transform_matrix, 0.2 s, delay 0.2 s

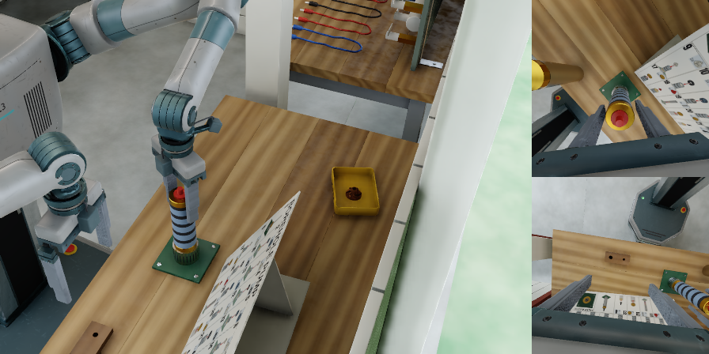R 503 -262 268, 0 0 -100, -12 99 0, 128. L 522 21 176, 0 0 -100, 92 -40 0, 67. Base. Camera 1119 -796 1221, -32 65 -69, 89 46 2
right matrix: -0.993 -0.115 0.003 0.503 -0.115 0.993 0.000 -0.262 -0.003 0.000 -1.000 0.268; gripper: 0.128
left matrix: 0.402 0.916 -0.004 0.522 0.916 -0.402 -0.002 0.021 -0.003 -0.003 -1.000 0.176; gripper: 0.067
base: 0.000 0.000 0.000

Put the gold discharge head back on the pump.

left matrix: 0.401 0.916 -0.004 0.521 0.916 -0.401 -0.004 0.022 -0.005 -0.002 -1.000 0.233
